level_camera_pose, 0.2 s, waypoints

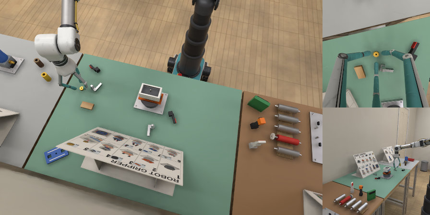R -393 840 471, 0 100 0, 83 0 55, 38, tips 0 -25 200, 22 12 200, -22 13 199. Base. Camera 875, 2 92 39, 100 -2 0
R402710368500600500583500555038t500500500i500500500m500500500 B500500500

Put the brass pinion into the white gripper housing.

R402712368500600500584500555030t500504500i496498500m503498500
